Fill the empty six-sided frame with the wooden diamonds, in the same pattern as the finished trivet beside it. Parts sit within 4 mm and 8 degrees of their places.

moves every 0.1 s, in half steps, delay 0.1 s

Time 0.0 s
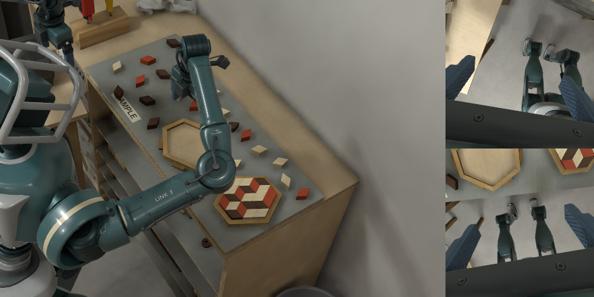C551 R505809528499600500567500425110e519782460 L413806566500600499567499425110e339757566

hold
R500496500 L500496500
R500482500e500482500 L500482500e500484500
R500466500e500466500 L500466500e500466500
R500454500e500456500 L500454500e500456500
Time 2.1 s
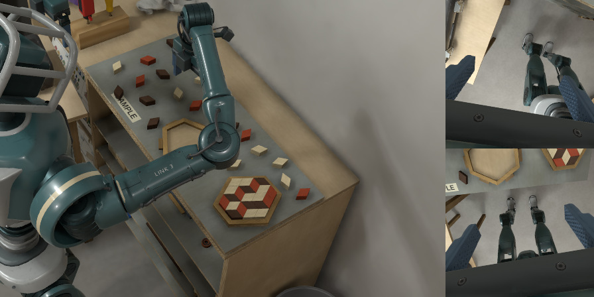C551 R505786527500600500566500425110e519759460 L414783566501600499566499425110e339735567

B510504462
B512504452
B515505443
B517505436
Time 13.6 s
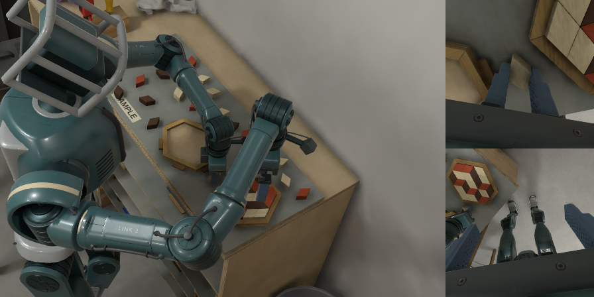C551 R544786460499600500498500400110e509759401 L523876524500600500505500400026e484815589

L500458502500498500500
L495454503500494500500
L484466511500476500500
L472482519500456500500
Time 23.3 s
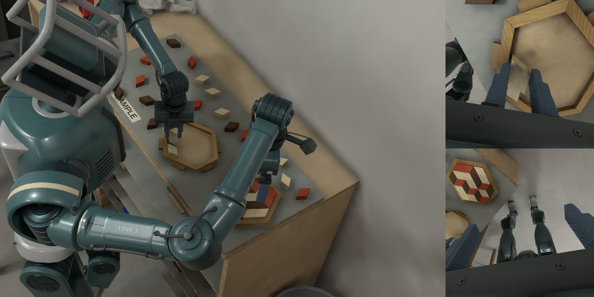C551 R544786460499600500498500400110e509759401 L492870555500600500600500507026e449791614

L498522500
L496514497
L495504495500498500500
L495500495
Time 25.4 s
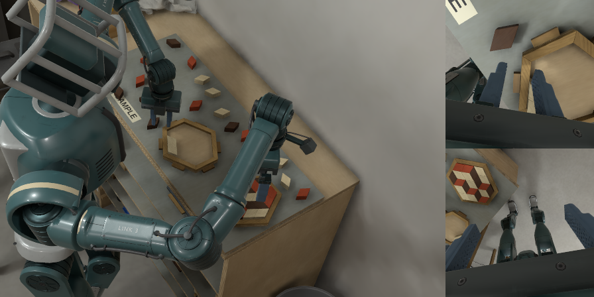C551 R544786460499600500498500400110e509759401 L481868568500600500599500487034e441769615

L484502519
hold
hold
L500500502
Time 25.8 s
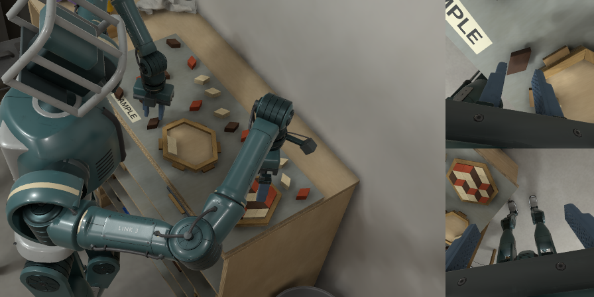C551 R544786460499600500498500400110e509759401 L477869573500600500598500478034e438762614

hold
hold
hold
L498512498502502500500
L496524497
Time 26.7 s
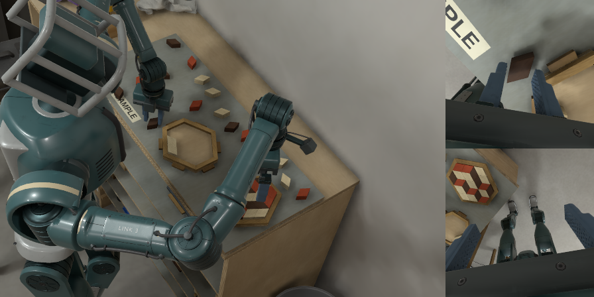C551 R544786460499600500498500400110e509759401 L476875573500600500597500477034e440767615

L500508500
L500504500500500500487
hold
hold
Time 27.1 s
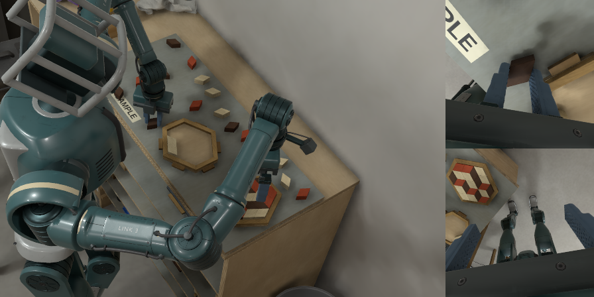C551 R544786460499600500498500400110e509759401 L476876573500600500597500477026e441769615

hold
L500498500
L500486500
L500472500
L500460498500498500500
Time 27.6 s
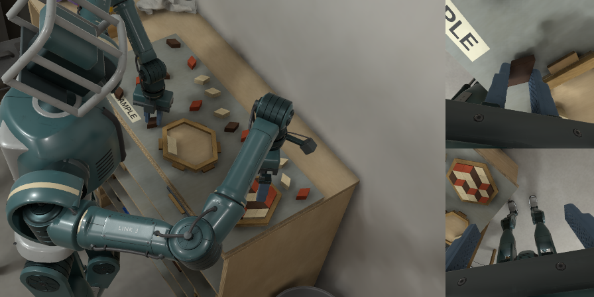C551 R544786460499600500498500400110e509759401 L476874573500600500597500477026e440768615

L507454495500496500500
L529468485498486500500
L550486475498474500500
L561500467500466500500
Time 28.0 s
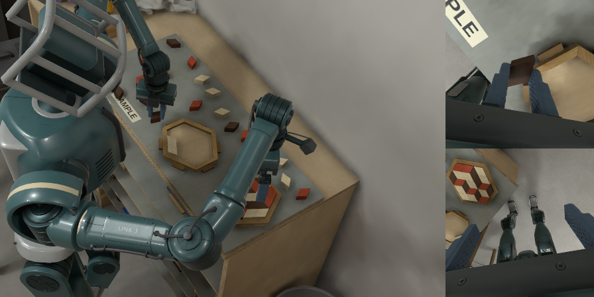C551 R544786460500600500498500400110e509759401 L480867571500600500599500485026e439763614

L563504467500466500500
L545504476500476500500
L525504488500486500500
L509504496
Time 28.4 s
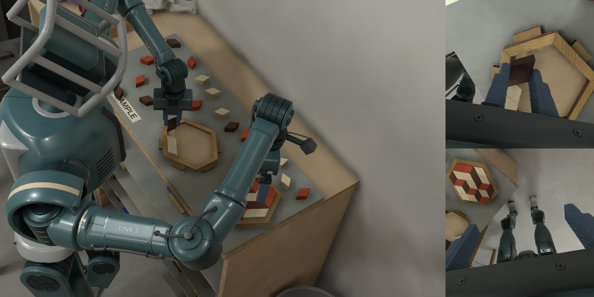C551 R544786460499600500498500400110e509759401 L491867565499600500600501505026e444779615

hold
hold
L500500500
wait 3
L500504498500498500500
L500510498
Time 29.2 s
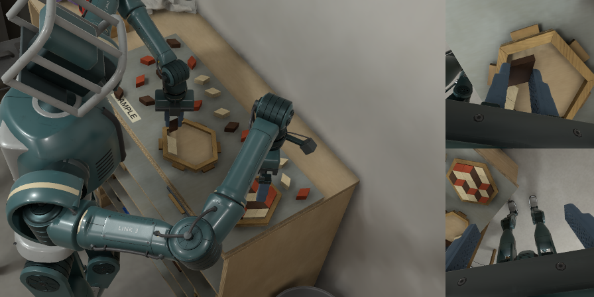C551 R544786460499600500498500400110e509759401 L492868565500600500600500507026e445780615

L500518498
L500524500
L500526500
L498522500
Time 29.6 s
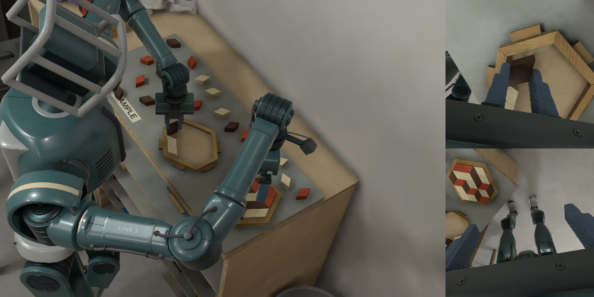C551 R544786460499600500498500400110e509759401 L492871565500600500600500507026e446783615

L494512499
L490504498
L492500499
hold
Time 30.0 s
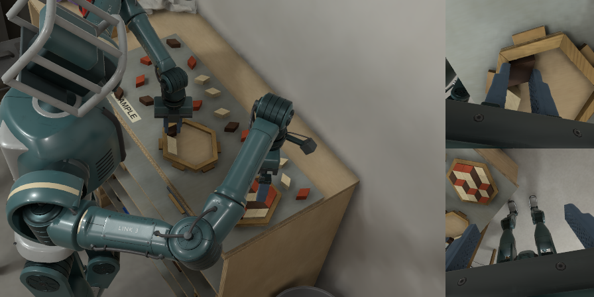C551 R544786460499600500498500400110e509759401 L491874564500600500600500508026e446784615

hold
L500500500500500500515
L500500500500500500508
hold
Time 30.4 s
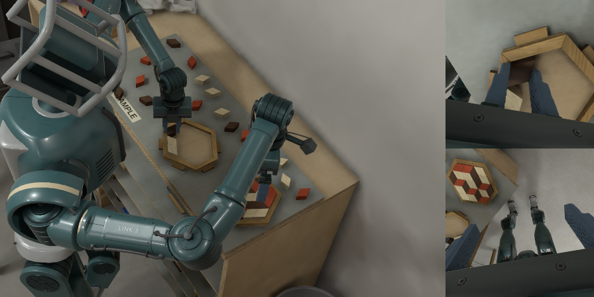C551 R544786460499600500498500400110e509759401 L490874564500600500600500508030e446784615

hold
hold
L500492500
L500480500
L502472500500502498500
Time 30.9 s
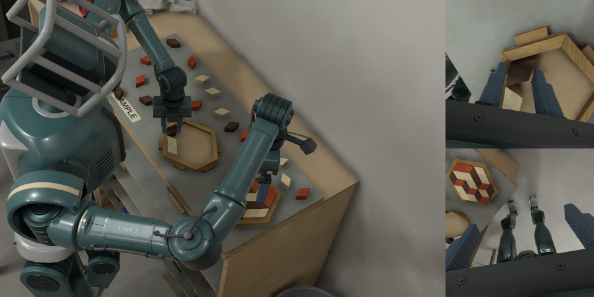C551 R544786460499600500498500400110e509759401 L490873564500600500600500508034e446784615

L509470504500506500503
L533476518500522500500
L558488535500542500505
L580496550500558502500
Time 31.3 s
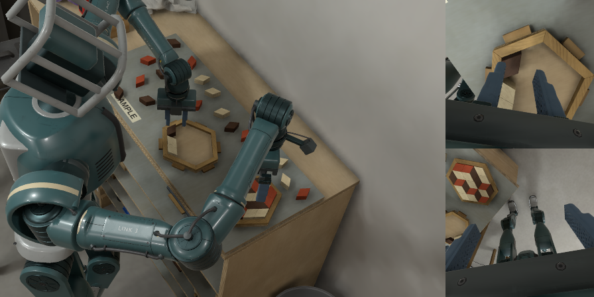C551 R544786460500600500498500400110e509759401 L496867567501600500600499495039e445781615

L593498558500566502500
L599500559500570500500
L597502559500570500500
L589502555500566500500
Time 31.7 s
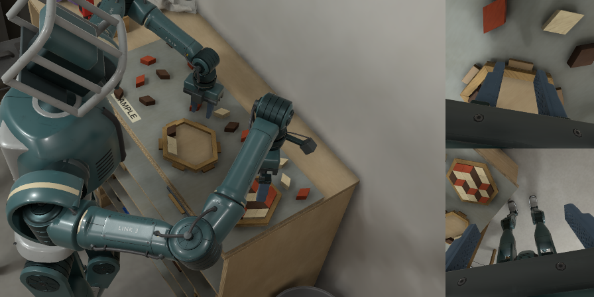C551 R544786460500600500498500400110e509759401 L516868579500600500586500449039e450789614

L576504549500558500500
L553504532500540500500
L529504518502522500500
L511502508502510498500
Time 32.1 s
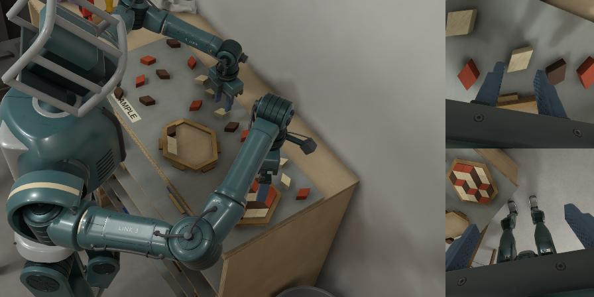C551 R544786460500600500498500400110e509759401 L530868588499600499562500422039e459798610

hold
hold
hold
hold
L500522502
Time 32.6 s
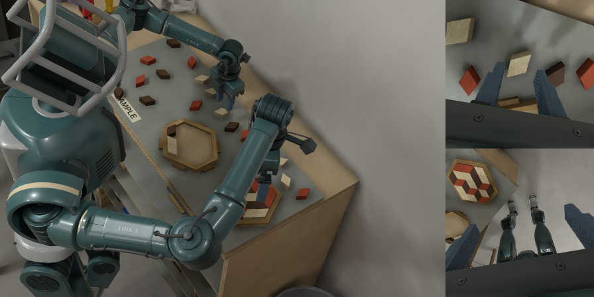C551 R544786460499600500498500400110e509759401 L531868589500600500560500420039e460798610

L500542502
L500542500500502500500
L502528502
L500514500
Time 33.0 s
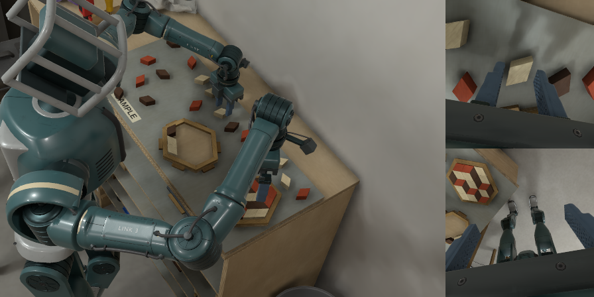C551 R544786460499600500498500400110e509759401 L531875589500600500560500420039e460801609

L500506500500500500482
L500502500
hold
hold
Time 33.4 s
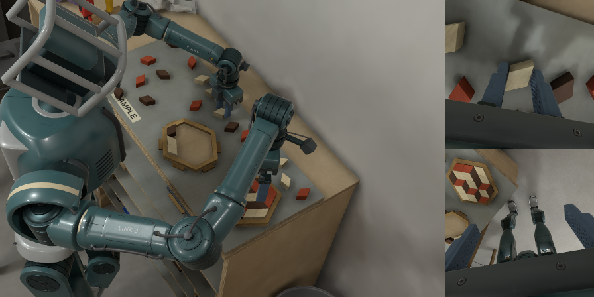C551 R544786460499600500498500400110e509759401 L531877589500600500559500419026e460802608

L500498500
L500484500500500500495
L500470500
L498456498
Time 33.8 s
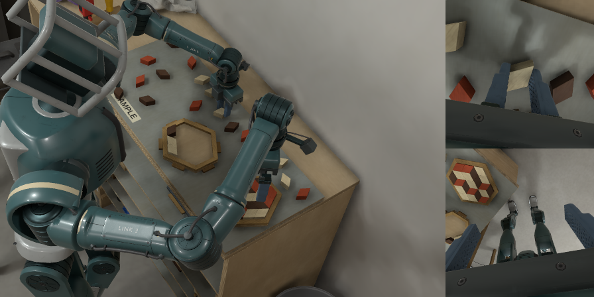C551 R544786460499600500498500400110e509759401 L531876589500600500559500419026e460801609

L494452489500506500500
L476466463500526500500
L456482431500546502500
L438494405500562502500
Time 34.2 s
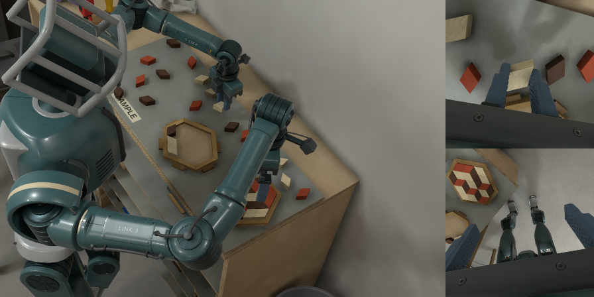C551 R544786460499600500498500400110e509759401 L529867585501600500553500415026e458797610

L433502392500572502500
L428504385500576502500
L428506385500576502500
L434508394500570500500
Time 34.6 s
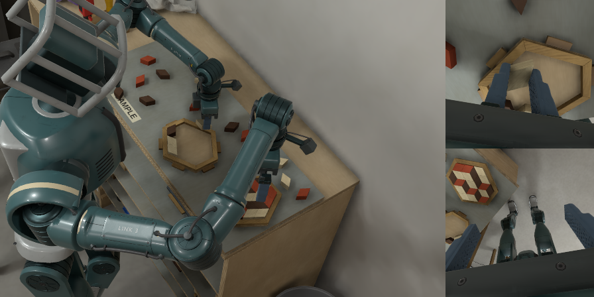C551 R544786460499600500498500400110e509759401 L514866563500600500504500400026e457797611

L442508408500562502500
L461506438500542502500
L482504468500522500500
L492502488
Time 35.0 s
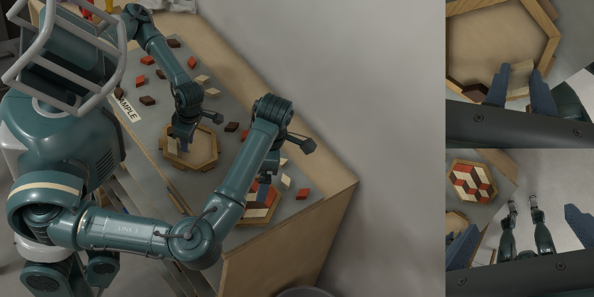C551 R544786460499600500498500400110e509759401 L502867544500600500460500408026e461805607

L497502495
L498500498500500502500
hold
hold
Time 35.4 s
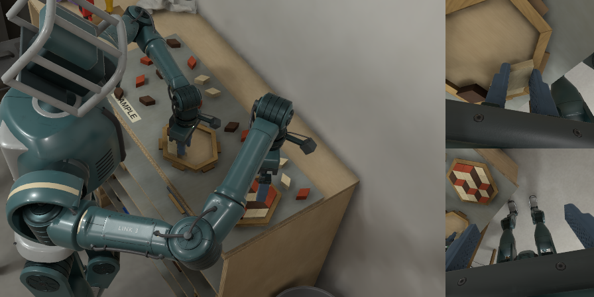C551 R544786460499600500498500400110e509759401 L501868542500600500457500410026e462806607

hold
hold
L502506502500502498500
L504512503
L504518501
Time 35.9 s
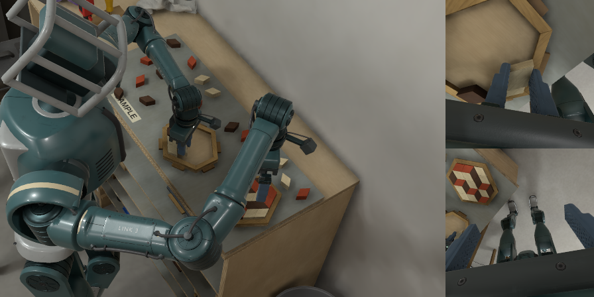C551 R544786460499600500498500400110e509759401 L501868542500600500456500410026e462806607

L502522500
L500524500
L498522500
L494514499
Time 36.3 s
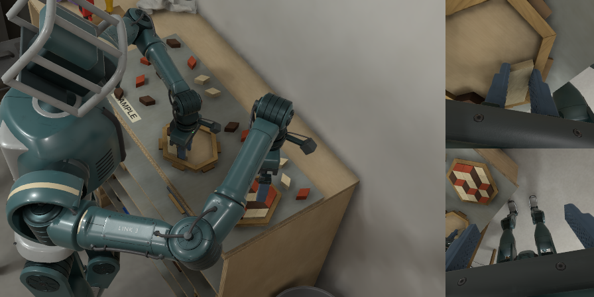C551 R544786460499600500498500400110e509759401 L501873542500600500456500410026e461807606

L493504497
L494500497
hold
hold
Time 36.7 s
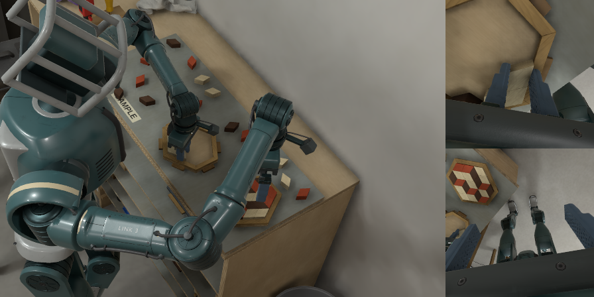C551 R544786460499600500498500400110e509759401 L500874542501600500456501410026e461808606

hold
L500500500500500500515
L500500500500500500508
hold
L502500500
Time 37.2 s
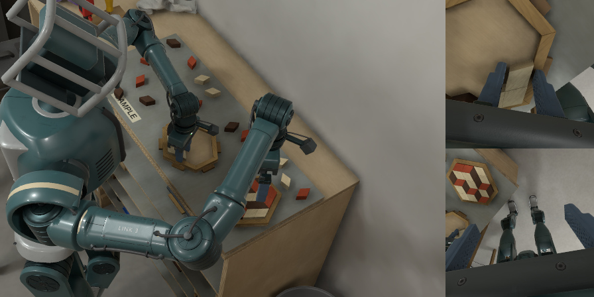C551 R544786460499600500498500400110e509759401 L500874542501600500456501410034e461808606

L502498500
L500490500
L500480500
L500472502500498502500
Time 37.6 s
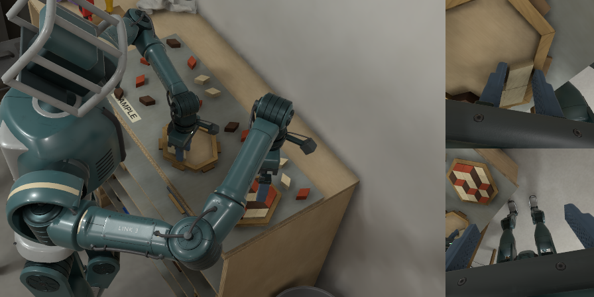C551 R544786460499600500498500400110e509759401 L500873542501600500456501410034e461808606

L501470506500494502500
L505478529500474500500
L508488552500454498504
L509494571500436500500
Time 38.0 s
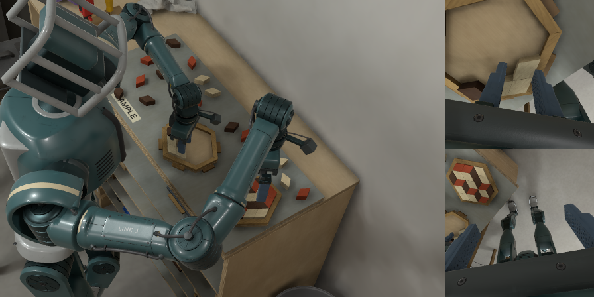C551 R544786460499600500498500400110e509759401 L501868546500600500469500405034e460804608

L512498579498428500500
L513498584500424498500
L513498584500424498500
L513498584500424500500
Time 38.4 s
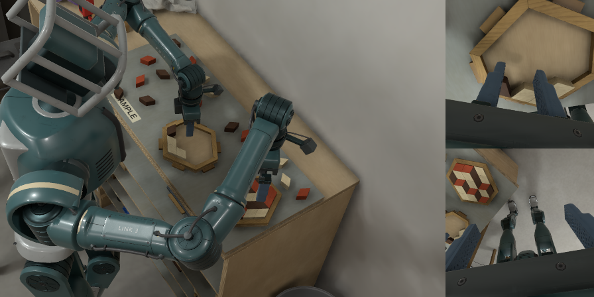C551 R544786460499600500498500400110e509759401 L504867563500600500522500402038e452792613

L514500586500422500503
L514502586500422498500
L513502584500426498500
L512504579500430500500
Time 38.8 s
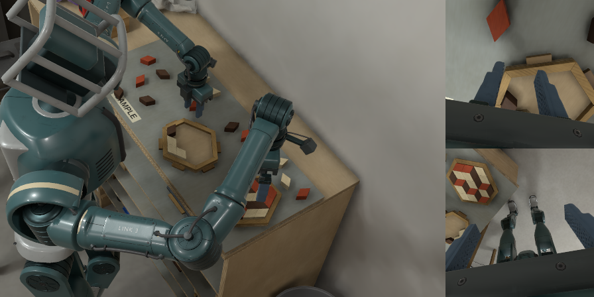C551 R544786460499600500498500400110e509759401 L507868582500600500573500431041e447782615

L510506567500440500500
L506508546500458498500
L502506523500478498500
L502502509500492500500
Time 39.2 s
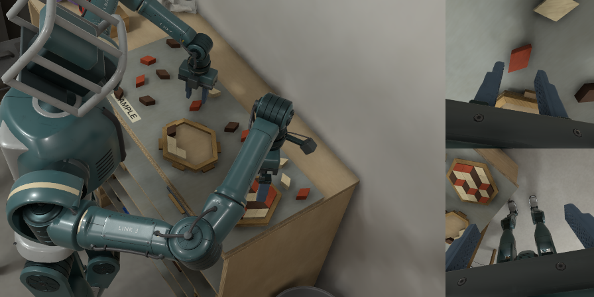C551 R544786460499600500498500400110e509759401 L509869594500600500593500464041e445779615

L502500502
L500500500500500500500
hold
hold
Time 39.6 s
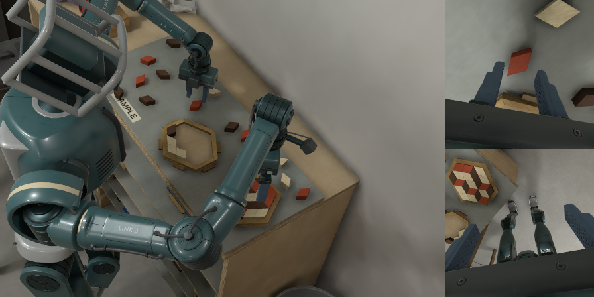C551 R544786460499600500498500400110e509759401 L509869595500600500594500466041e445779615

L500500500
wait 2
L500518500
L500534500
L498534500500498500500
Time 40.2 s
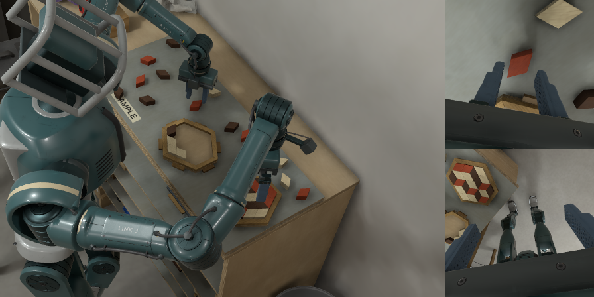C551 R544786460499600500498500400110e509759401 L509872595500600500594500466041e445779615

L500524500
L500514500
L500508500502500500480
hold
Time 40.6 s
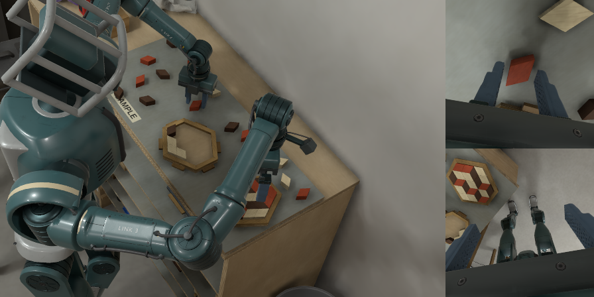C551 R544786460499600500498500400110e509759401 L509876595500600500594500467041e446783615

hold
hold
hold
hold
L500496500
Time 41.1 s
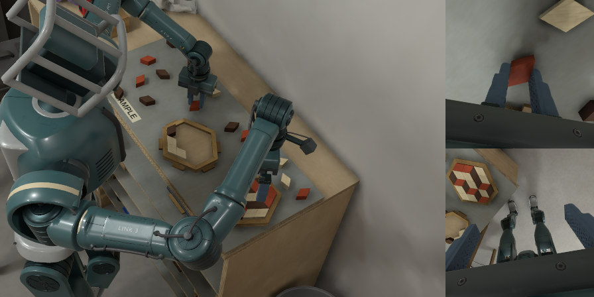C551 R544786460499600500498500400110e509759401 L509877595500600500594500467026e446783615

L500484500
L500470500
L498456498498502500500
L496450489498506500500
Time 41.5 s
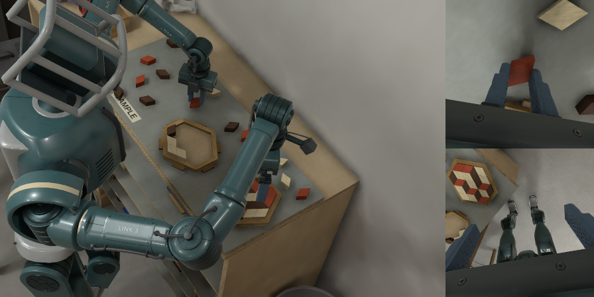C551 R544786460499600500498500400110e509759401 L508872595500600500594500466026e446781615

L487464461500520500500
L477484428500536502500
L467498404500550502500
L460504389500556500500
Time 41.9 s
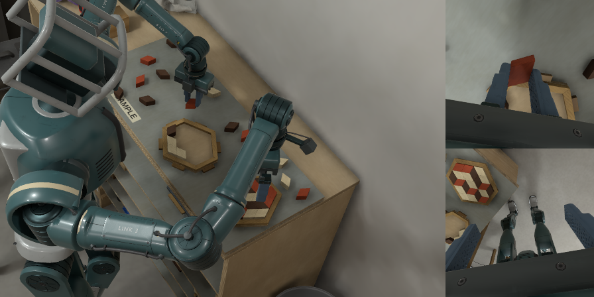C551 R544786460499600500498500400110e509759401 L505865584500600500586500449026e444777615

L461506391500554500500
L467508404500548502500
L479506437500534502500
L489504470500518500500
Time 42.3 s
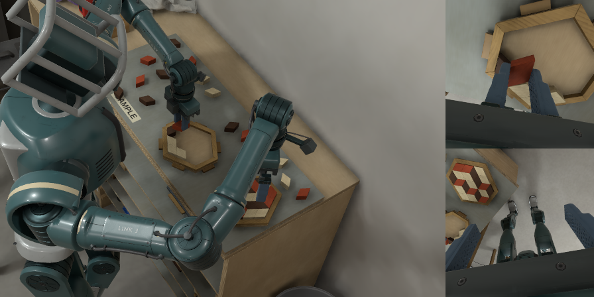C551 R544786460499600500498500400110e509759401 L497866562500600500560500420026e447785615

L494502487
L497502495
L500502498
hold
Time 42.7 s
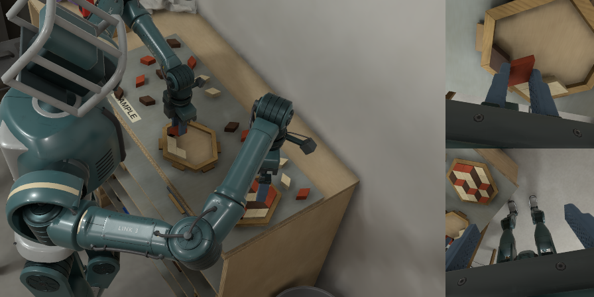C551 R544786460499600500498500400110e509759401 L496867560500600500556500417026e449788614

L500500500
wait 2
L500506500
L498514500
L498524500
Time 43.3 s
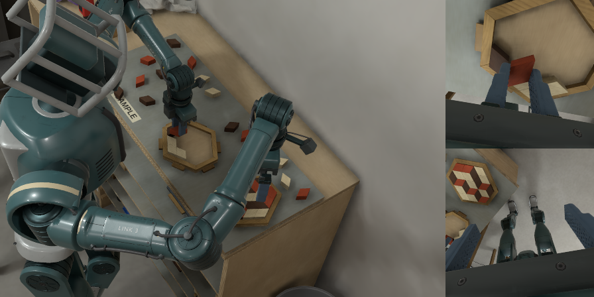C551 R544786460499600500498500400110e509759401 L496867559500600500557500418026e449789614

L498528500
L494520499
L488510498
L490502498
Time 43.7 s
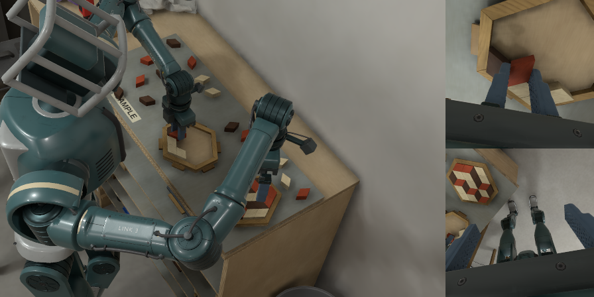C551 R544786460499600500498500400110e509759401 L495872559500600500557500418026e449791614

hold
hold
L498500500500502502514
L498500500500502502508
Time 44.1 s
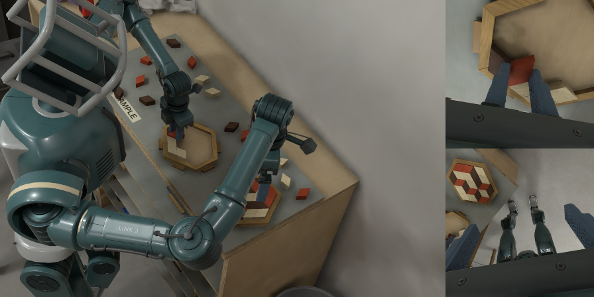C551 R544786460499600500498500400110e509759401 L494873559501600500557500418026e449791614

L500500500
hold
hold
L500492500
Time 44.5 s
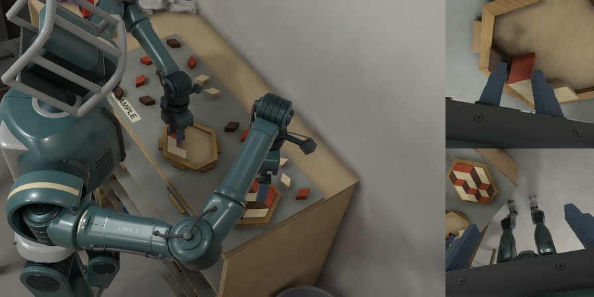C551 R544786460499600500498500400110e509759401 L494873559500600500556500417034e449791614

L500484500
L502478500500498500500
L509476504500496500503
L534482513500490500500
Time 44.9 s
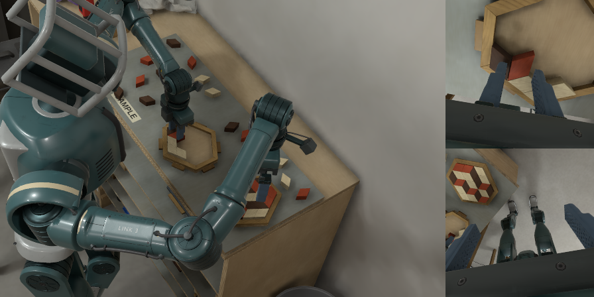C551 R544786460499600500498500400110e509759401 L494870559500600500556500417034e449789614

L563492522500482500504e523516494
L588498529500476500500e537532489
L601498535500472500500e539542485
L603500536498470500500
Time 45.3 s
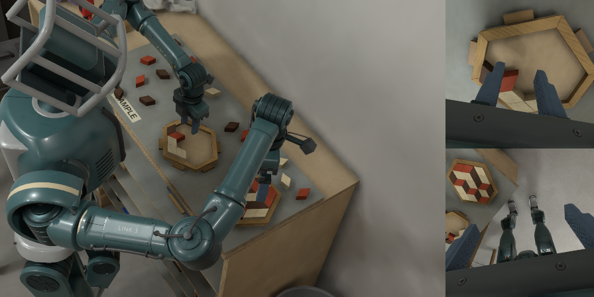C551 R544786460500600500498500400110e509759401 L507867564500600500566500425039e453792613

L603502538500472500500
L595504534500474500500
L584506530500476498500
L559506521500484498500
